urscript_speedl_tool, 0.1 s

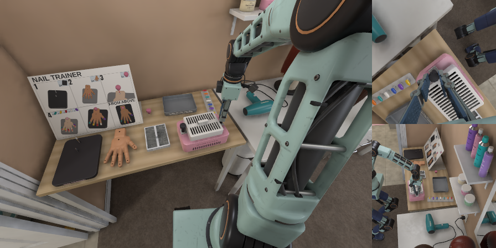R 167 474 476, 0 100 -1, -14 -1 -99, 25. Base. Camera 600, 0 75 66, 100 0 0

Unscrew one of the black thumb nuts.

speedl(in_tool([0.000, 0.000, -0.003, -0.01, -0.02, -2.10]), a=5)
rq_move(215)
set_base([0.000, 0.000, 0.00])
